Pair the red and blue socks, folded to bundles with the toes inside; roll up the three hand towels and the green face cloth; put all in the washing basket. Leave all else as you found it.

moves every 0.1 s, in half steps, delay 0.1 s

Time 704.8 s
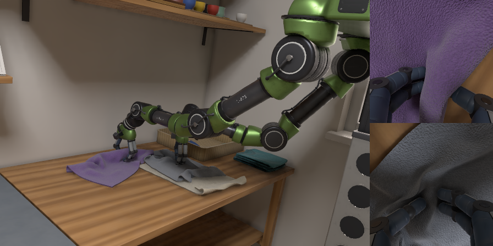C513 R509625600501600500531500405013t500485643i512516645m488516645e598575564 L450627590499600501414499550009t500512640i512486643m488486643e527561520

R503502499t500501501i500499500m500499500 Lt500502502i500500501
Rt500498502i500500501m500501501 Lt500503502i500500501m500500501
R503504499t500497502i500501501 Lt500503502i500499501m500499501
Ri500501501m500502501 Lt500504502
Rt500497502i500502501 Li500499501
Rt500497502m500502501 Lm500499501
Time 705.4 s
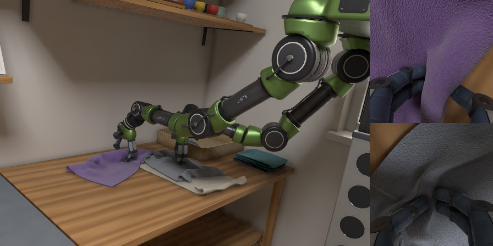C513 R509625599501600500531500405009t500488643i512514645m488513645e599575564 L450626590499600501414498550012t500515643i512485645m488485645e527560521

R502504501t500497502 Lt500504502i500498501m500498501
Rt500496502i500502501m500502501 Lt500506502i500496501m500496501
Rt500495502i500503501m500503501 Lt500508502i500493501m500493501
Lt500508502i500493501m500493501
Rt500494502i500503501m500504501 L501506498t500508502i500493501m500493501
Rt500493502i500503501 Lt500507502i500494501m500494501
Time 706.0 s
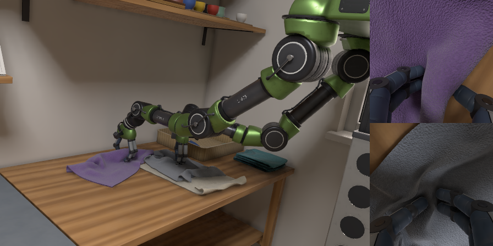C513 R509625600501600500531500405012t500486644i512515646m488515646e598575564 L450626591499600501414498550022t500519644i512481646m488481646e527560521

Rt500493502 L502506497t500507502i500494501m500495501
R503504499t500493502i500503501m500503501 L504506498t500507501m500496501
Rt500499500i500500501m500501500 Lt500499500i500501500m500501500
R503504499t500504499i500497499m500497499 L504506498t500493498i500506499m500505499
Rt500508497i500494498m500494498 Lt500486495i500511497m500510497
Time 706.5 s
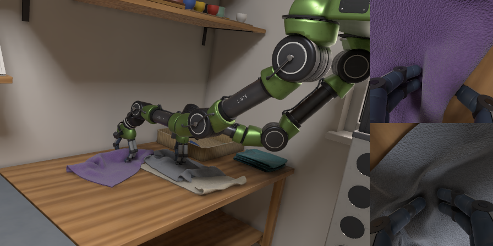C513 R509625600500600500531500405017t500483645i512517646m488517646e598575564 L450626591499600501414498550030t500524645i512477646m488477646e527560521

Rt500509497i500493498m500493498 Lt500483494i500513496m500513496
R503502499t500512495i500491497m500491497 Lt500482493i500514495m500514495
R503502499i500492497m500492497 Lt500488495i500510497m500510497
Rt500507497m500493498 Lt500491497i500508498m500508498
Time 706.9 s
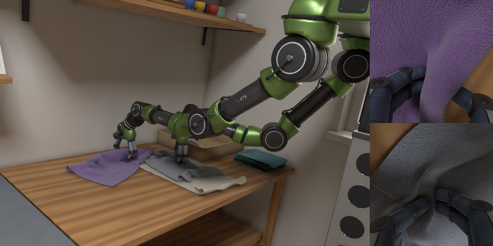C513 R509626600501600500531500405004t500490642i512512645m488512645e599576564 L450627590499600501414499550008t500511641i512486644m488486644e527560521

Rt500506498i500495498m500495499 L503502499t500494498i500506499m500505499
R503504499t500505499i500496499m500496499 Lt500495500i500504500m500504500
Rt500504499m500497499 L503504499t500497500i500503500m500503500
Ri500497499 Lt500499500i500502500m500502500
Rt500502500m500498500 Lt500500501i500501500m500501500
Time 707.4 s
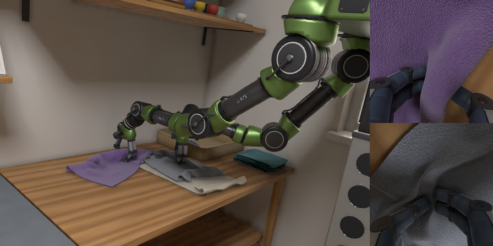C513 R509626600501600500531500405004t500491643i512512645m488511645e599575564 L450626591499600501414498550009t500512643i512486645m488486645e527560521

Rt500506498i500495498m500495499 Lt500497499i500504499m500503499
Ri500494498m500494498 Lt500495499i500505499m500505499
Rt500512494i500489496m500490496 Lt500489495i500510497m500510497
Rt500513494m500489496 Lt500484492i500514495m500514495
Rt500518491i500485494m500485494 Lt500481490i500516493m500516493
Rt500519490i500484493m500484493 Lt500481490i500516493m500516493
R502506501 L504504498t500481490
R502504501
hold
R503504499
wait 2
R503490499 L507490497502500501500
R503476499 L508476498504500505500
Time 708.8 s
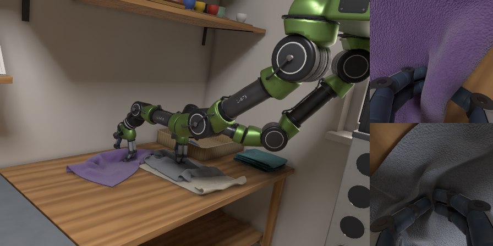C513 R509626600501600500531500405002t500491643i512510645m488510645e598575564 L450626591499600501414498550006t500511642i512488644m488488644e527560521

R503464499 L510464499506500506500
R504456500501500503500 L510456499506500506500
R504456500501502503500 L510454499507500507500
R506458502 L508456498506500509500
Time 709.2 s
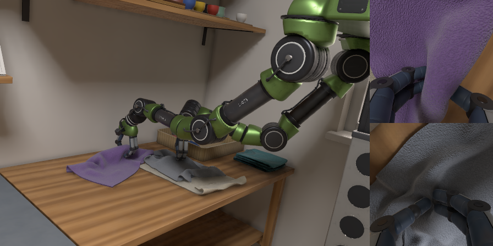C513 R509621600500600500531500405002t500491643i512510645m488510645e599576564 L451622591496600504414495550006t500511642i512488644m488488644e530564518

R506458502500506500500 L506458499506500509500
R506462502 L503462499506500509500m500515494
R504472500500504500500 L503474499
hold
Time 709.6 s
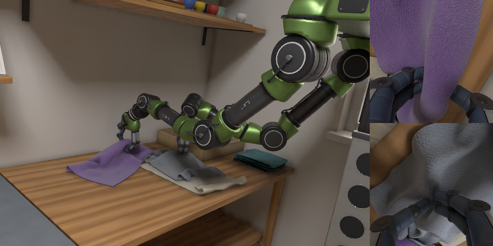C513 R510613600500600500528500404002t500491643i512510645m488510645e598575564 L451614590491599508414488550006t500511643i512488644m488488644e532568516

L503494499502500501500
hold
L503498499
hold
R507498500 L497496498
R515494502 L487494494
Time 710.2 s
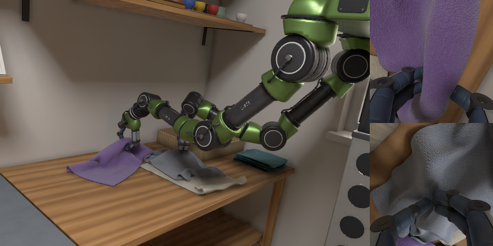C513 R510612600500600500528500404002t500491643i512510645m488510645e598575564 L451613590490599509414487550006t500511643i512488644m488488644e533569515

R524492503 L477490492
R528492504 L470488491
R526494504 L475488491
hold
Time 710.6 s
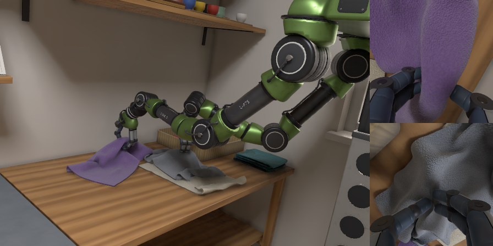C513 R513611600500600500528500404002t500491643i512510645m488510645e600576564 L448612590490599509414487550006t500511643i512488644m488488644e531567516

L497496498
hold
hold
L503498499
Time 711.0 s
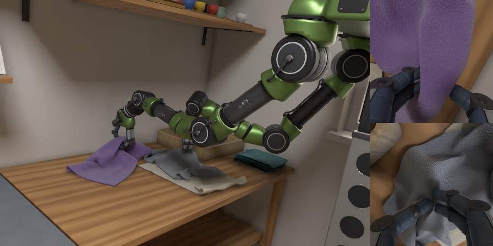C513 R515611601500600500528500404002t500491643i512510645m488510645e601577564 L446612589490599509414487550006t500511643i512488644m488488644e529566516

hold
R504498498
R507498500 L498498499
R512498500 L495498497502500501500
R515498502 L490496496
R516498501 L490496496502500504500
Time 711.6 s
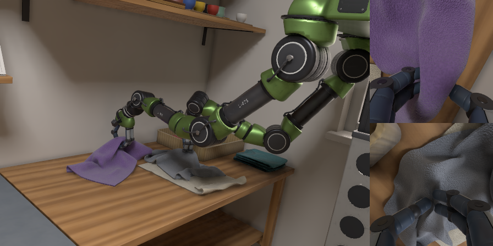C513 R515611601500600500528500404002t500491643i512510645m488510645e602578564 L445612589490599509414487550006t500511643i512488644m488488644e529566516

R516498501 L488496497
R516498501 L489496495502500504500
R516496501 L489496495
R516496501 L490496496503500502500
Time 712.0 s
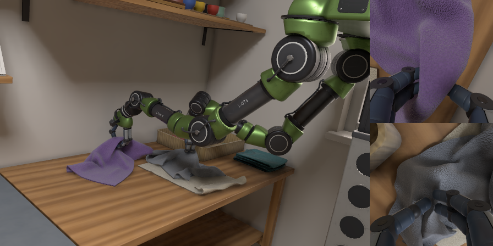C513 R518611601500600500528500404002t500491643i512510645m488510645e604579564 L443611588488599511415485550006t500511643i512489644m488488644e528565515

R518498502 L490496496
R517498504 L489496495502500504500
R517498504 L488496497
R515498502 L489496498502500504500
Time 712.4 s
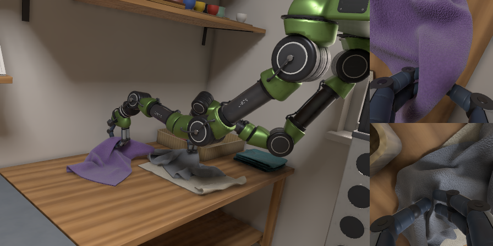C513 R520611601500600500528500404002t500491643i512510645m488510645e606580564 L440611588487598512415483549006t500511643i512489644m488488644e528565515

R518498502 L489496498
R518498502 L489498495
R518498502 L489496495502498504500
R518498502 L487496494
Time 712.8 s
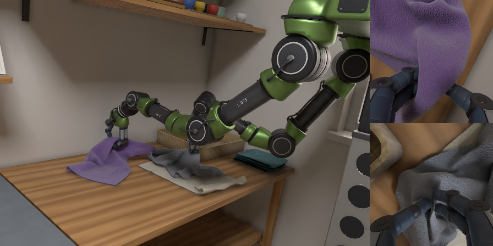C513 R523610602500600500528500404002t500491643i512510645m488510645e607581564 L438611588486598513415482549006t500511643i512489644m488488644e527564515

R518498502 L489496495502498504500
R515498502 L492496495
L493496496
R509500501
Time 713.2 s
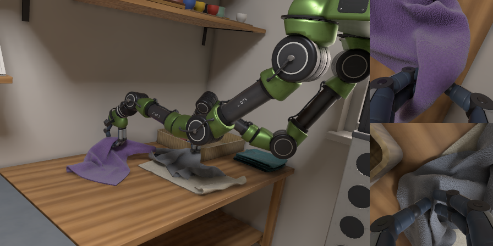C513 R524610602499600500528500404002t500491643i512510645m488510645e609582564 L437611587485598514415480549006t500511643i512489644m488487645e526564515

hold
hold
hold
hold
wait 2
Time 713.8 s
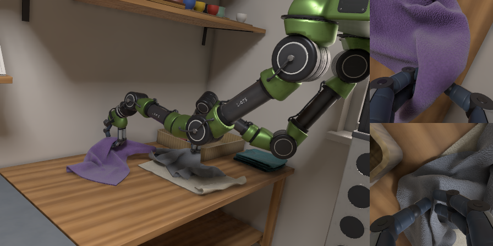C513 R524610602499600500528500404002t500491643i512510645m488510645e609582564 L437611587485598514415480549006t500511642i512489644m488487645e526564515

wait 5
R509500501
R513500501
R518500502
R519500503
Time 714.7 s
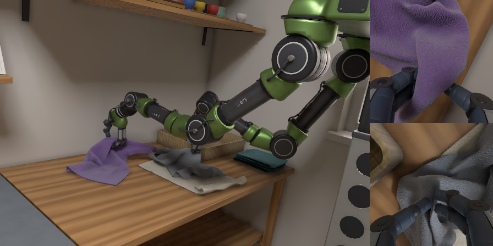C513 R525610602499600500528500404002t500491643i512510645m488510645e609582564 L437611587485598514415480549006t500510642i512489644m488486645e526564515

R521500504
R522500502
R524500503 Lm500518493
R524500503
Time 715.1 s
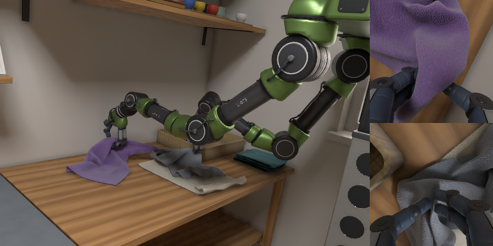C513 R527610602499600500528500404002t500491643i512510645m488510644e611583564 L437611587485598514415480549006t500510642i512489644m488485645e526564515

R524500503
R524500503i500484492
R526500504
R526500504
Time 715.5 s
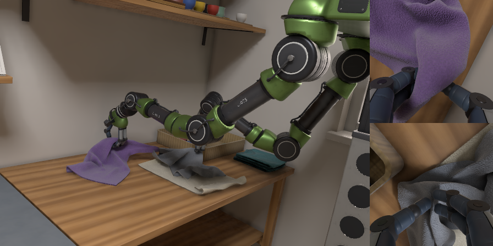C513 R529610603499600500528500404002t500491643i512510645m488510644e613584563 L437611587486598514415481549006t500510642i512489644m488484646e526564515

R526500504
R527502503 L492494495
R528502504
R526500504i500487494
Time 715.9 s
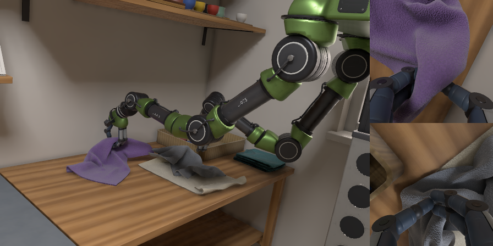C513 R532610603500600500528500404000t500499639i512504642m488504642e614584563 L436611587485598514415480549005t500509642i512488644m488486645e526564515

R517498504t500511494m500490496 Li500516494
R515498502t500491506i500505504m500505504
Rt500492506i500503504m500503504
Rt500495505i500501503m500502503 Lm500517493
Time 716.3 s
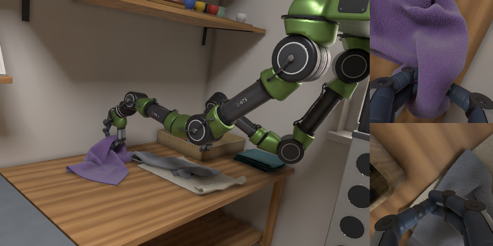C513 R535610604500600500528500404000t500497642i512506644m488506644e617585563 L436611587484598514415480548005t500510642i512488645m488487645e526564515

Rt500499502i500498501m500498501
Rt500501500m500499500
R498496499t500503498i500497498m500497498 L500498493t500482490
R484492499502498501500t500500499i500501499m500501499 L491496477500496500500
R469486497502496501500t500495500i500505500m500505500 L481496459499492497500
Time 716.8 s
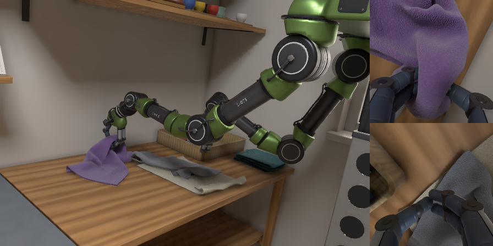C513 R535610604500600500528500404000t500494644i512505646m488505645e617586563 L436611586484598514415480548005t500510642i512488645m488487645e526564514

R460484496501494503500t500486501i500514501m500513501 L475494451499490497500
R456482495502494504500t500492501i500508501m500508501 L472494447500488496500
R457482496t500487501i500513501m500513501 L472494444500488496500
R457482496503496502500t500495501i500506501m500506501 L473494445499488497500
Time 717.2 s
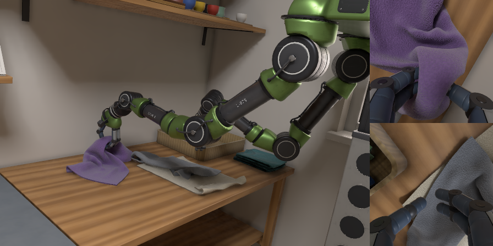C513 R528607603499600501531501405013t500484645i512515646m488515646e612583564 L431610578486598513412482543005t500510642i512488645m488487645e524565512

R456482495503494502500t500488500i500512500m500512500 L474494443499490497500
R452486493t500496500i500505500m500504500 L476496444499490497500
R446488492501492503500t500489500i500511500m500511500 L474496443499488497500
R440492490501490503500t500496500i500504500m500504500 L476498444499488497500
